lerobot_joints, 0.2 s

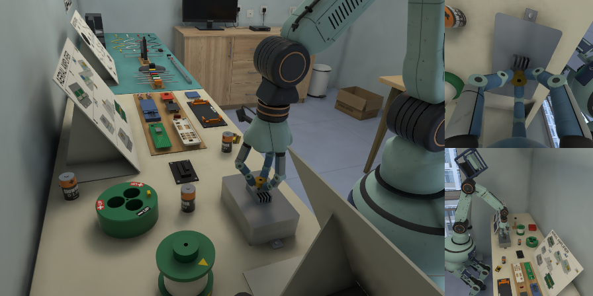R joints -21 3 123 -6 44 -163, 328 128 914, 1 0 -100, -99 -13 -1, 20, tips 0 -18 146, 16 9 147, -15 9 146. Torso joints 186. Base. Camera 401 634 1287, 2 -86 -51, -100 -6 6
{"j1.pos": -20.9, "j2.pos": 2.5, "j3.pos": 123.4, "j4.pos": -5.5, "j5.pos": 43.7, "j6.pos": -163.1, "grip.pos": 14, "thumb_x.pos": 0.0, "thumb_y.pos": -18.2, "thumb_z.pos": 146.0, "index_x.pos": 15.8, "index_y.pos": 8.8, "index_z.pos": 146.9, "middle_x.pos": -14.9, "middle_y.pos": 9.1, "middle_z.pos": 145.5, "t1.pos": 186.0, "forward.pos": 0.0, "left.pos": 0.0, "turn_left.pos": 0.0}

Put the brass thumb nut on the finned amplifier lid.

{"j1.pos": -20.9, "j2.pos": 2.6, "j3.pos": 123.5, "j4.pos": -5.5, "j5.pos": 43.5, "j6.pos": -163.1, "grip.pos": 3, "thumb_x.pos": 0.0, "thumb_y.pos": -4.2, "thumb_z.pos": 139.0, "index_x.pos": -4.7, "index_y.pos": -4.3, "index_z.pos": 134.6, "middle_x.pos": 2.0, "middle_y.pos": 1.5, "middle_z.pos": 136.3, "t1.pos": 186.0, "forward.pos": 0.1, "left.pos": -0.1, "turn_left.pos": 0.0}
